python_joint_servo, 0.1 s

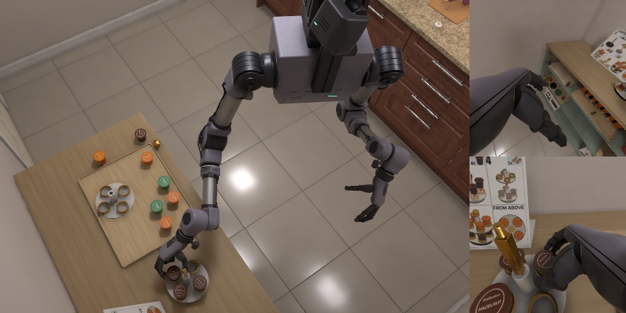R joints 2 21 77 -21 -48 110, 518 -512 62, 56 8 -82, 13 -99 -1, 58, tips 15 10 124, 24 83 125, 5 83 125, -11 40 65, -27 37 59. L joints -17 -3 140 26 -86 37, 357 143 208, -2 -72 -69, -95 -20 23, 96, tips 15 12 123, 26 -105 124, 5 -106 125, -16 -106 122, -40 -102 103. Torso joints 713. Base. Camera 937 -356 1614, -49 6 -87, 8 100 2
right.servo_j([0.034, 0.360, 1.350, -0.362, -0.834, 1.920])
right.gripper.move(0.058)
right.move_thumb(0.015, 0.010, 0.124)
right.move_index(0.024, 0.083, 0.125)
right.move_middle(0.005, 0.083, 0.125)
right.move_ring(-0.011, 0.040, 0.065)
right.move_little(-0.027, 0.037, 0.059)
left.servo_j([-0.297, -0.051, 2.451, 0.446, -1.506, 0.649])
left.gripper.move(0.096)
left.move_thumb(0.015, 0.012, 0.123)
left.move_index(0.026, -0.105, 0.124)
left.move_middle(0.005, -0.106, 0.125)
left.move_ring(-0.016, -0.106, 0.122)
left.move_little(-0.040, -0.102, 0.103)
torso.move(0.713)
base.move(0.000, 0.000, 0.000)

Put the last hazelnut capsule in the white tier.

right.servo_j([-0.017, 0.402, 1.480, -0.327, -0.952, 1.948])
right.gripper.move(0.057)
right.move_middle(0.005, 0.082, 0.125)
right.move_ring(-0.011, 0.040, 0.066)
right.move_little(-0.027, 0.038, 0.059)
left.servo_j([-0.299, -0.051, 2.452, 0.447, -1.504, 0.648])
